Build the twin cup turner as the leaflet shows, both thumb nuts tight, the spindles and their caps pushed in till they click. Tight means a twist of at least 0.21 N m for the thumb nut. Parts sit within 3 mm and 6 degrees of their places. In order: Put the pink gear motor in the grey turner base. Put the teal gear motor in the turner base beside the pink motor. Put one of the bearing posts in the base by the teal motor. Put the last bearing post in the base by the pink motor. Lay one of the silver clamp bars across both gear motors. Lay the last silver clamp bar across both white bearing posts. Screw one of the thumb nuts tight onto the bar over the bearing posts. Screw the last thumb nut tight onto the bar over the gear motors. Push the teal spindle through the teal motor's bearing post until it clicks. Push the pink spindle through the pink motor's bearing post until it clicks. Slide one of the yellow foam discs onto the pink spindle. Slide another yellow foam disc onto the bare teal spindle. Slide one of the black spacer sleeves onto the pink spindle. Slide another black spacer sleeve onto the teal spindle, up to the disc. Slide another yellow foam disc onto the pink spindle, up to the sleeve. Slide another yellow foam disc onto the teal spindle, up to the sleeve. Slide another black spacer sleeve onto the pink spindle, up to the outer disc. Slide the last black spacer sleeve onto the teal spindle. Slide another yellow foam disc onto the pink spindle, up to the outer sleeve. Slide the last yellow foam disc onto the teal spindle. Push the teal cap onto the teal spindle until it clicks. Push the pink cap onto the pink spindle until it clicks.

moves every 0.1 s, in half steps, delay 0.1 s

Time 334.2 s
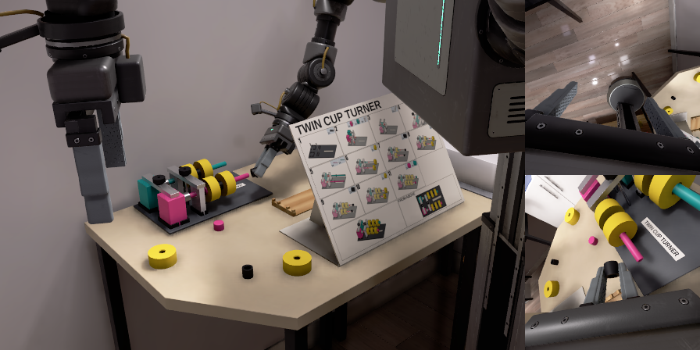C525 R494648578444568452460529587020e550544631 L462559378500600500490500599110e520481358

R489524553538466532500
R482520526524478521500
R483514505513490510500
R489506494
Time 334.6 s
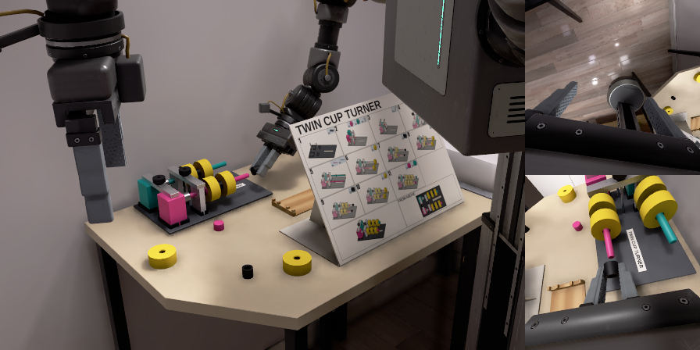C525 R492653586441567455440500580020e548547630 L461559378500600500490500599110e520481358

hold
hold
hold
hold
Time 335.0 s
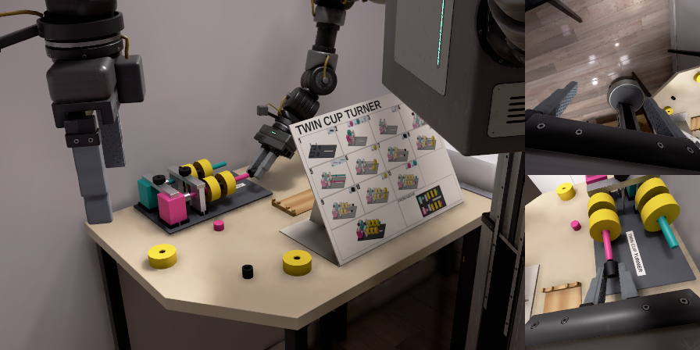C525 R491653586440567456440499580020e548547630 L462559378500600500490500599110e520481358

R495502496
R492504491497502500500
R489502489
R487500490500500500500
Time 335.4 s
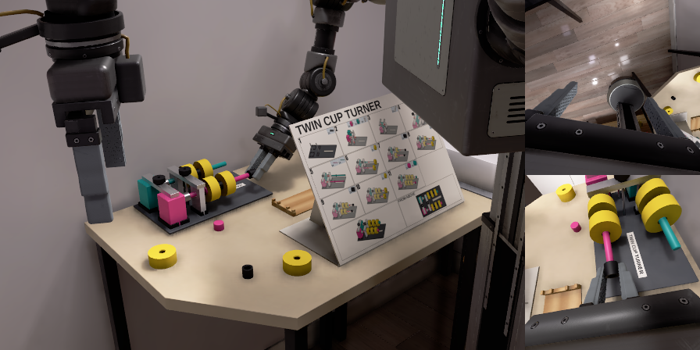C525 R490654585440566455440500580020e546548629 L461559378500600500490500599110e520481358

R477498484
R467500474
R457500467
R456500465
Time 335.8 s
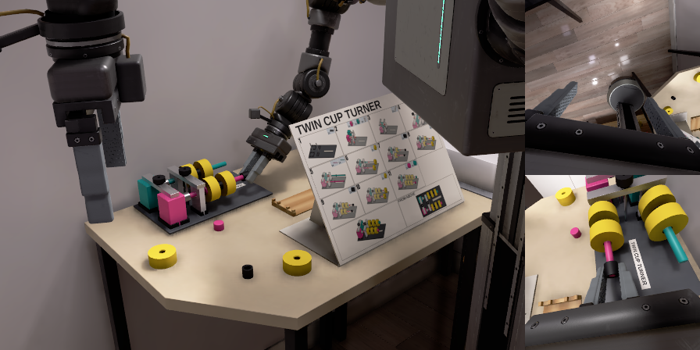C525 R484654580440567455440500580020e543549628 L462559378500600500490500599110e520481358

R465498473
R476498481
hold
R497500498
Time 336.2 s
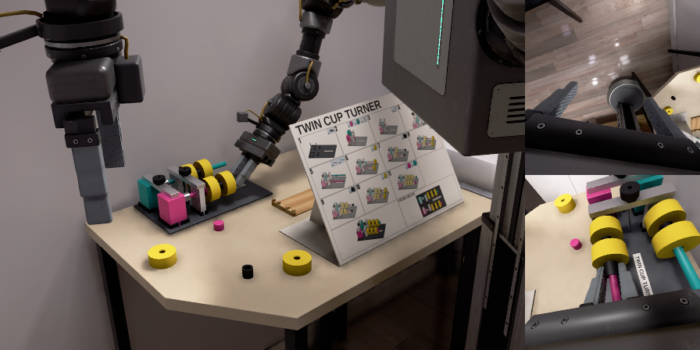C525 R479654576440567455440500580020e540551627 L461559378500600500490500599110e520481358

hold
hold
hold
hold
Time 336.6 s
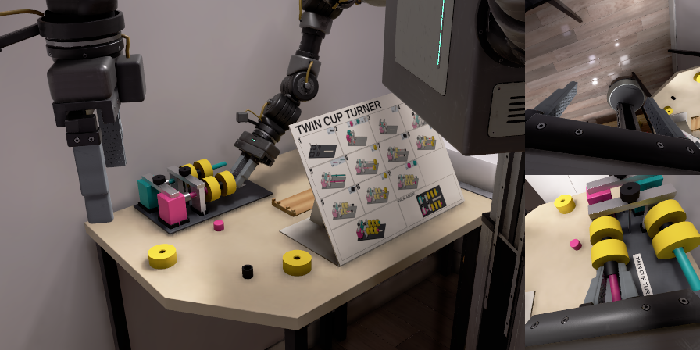C525 R479654576440567455440500580020e540551627 L461559378500600500490500599110e520481358

hold
R500500500500500500511
hold
hold
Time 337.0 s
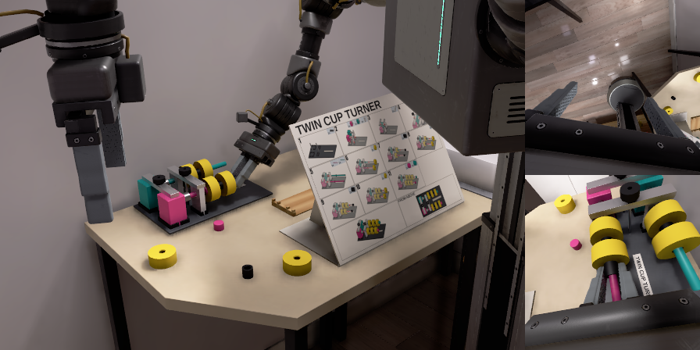C525 R479654576440567455440500580024e540551627 L461559378500600500490500599110e520481358

hold
hold
R500500500
hold
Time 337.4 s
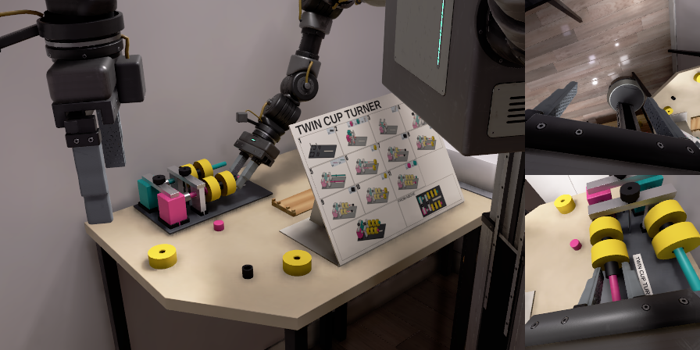C525 R479654576440567455440500580031e540551627 L461559378500600500490500599110e520481358

hold
R506482502
R513464500502504497500
R526454483510514485500
R537456456518522471500
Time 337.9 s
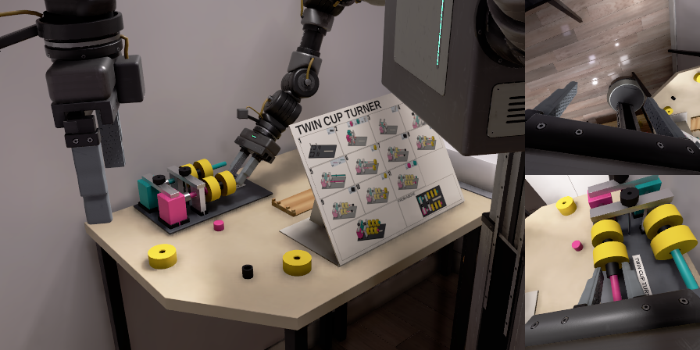C525 R480649576440568458442500581031e544546629 L461559378500600500490500599110e520481358

R536470432522528459500
R528486415523532454500
R518498412521532453500
R510504419519528456500e335516422
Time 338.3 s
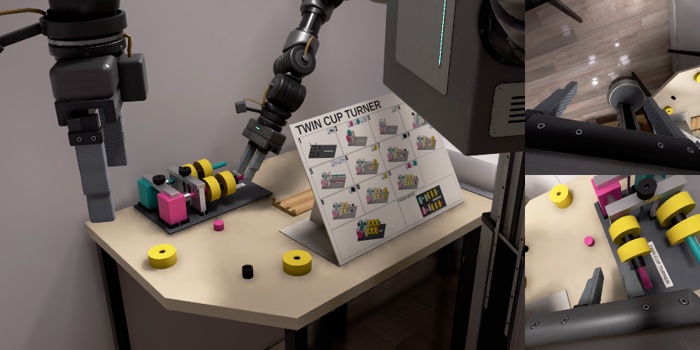C525 R487644562456587479459501591031e533547625 L462559378500600500490500599110e520481358

R505508425516528460500
R504510417516530454500
R504514401516536444500
R502516390514542437500
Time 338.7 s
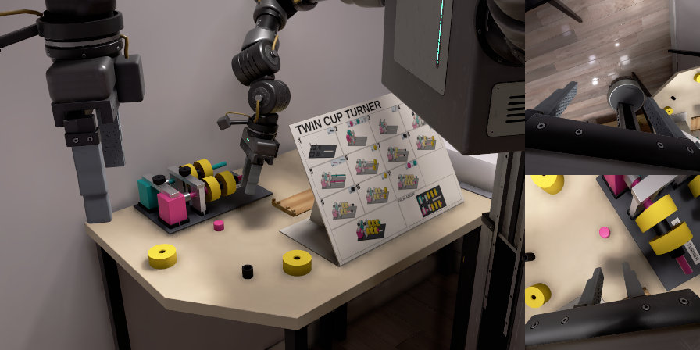C525 R489646546482598494478502598031e498548600 L461559378500600500490500599110e520481358

R504518381509544433500
R506518375503544434500e426522358
R507518374498542435500e447528370
R503518376491542437500e466540384
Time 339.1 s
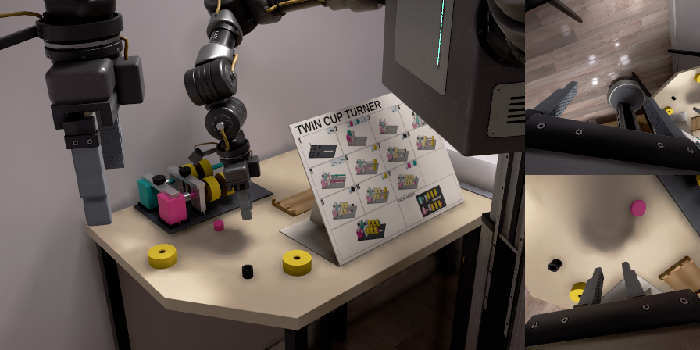C525 R489650522525597498509500600031e481552571 L461560378500600500490500599110e520481358

R503520376485542438500
R502522390485536448500
R503524421487526465500
R501520453490516480500
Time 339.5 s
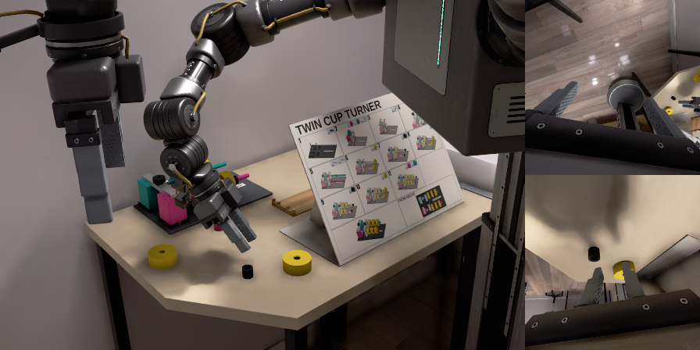C525 R490654499558579479535499594031e480563553 L461559378500600500490500599110e520481358

hold
R500504497
hold
R502500501500500500500
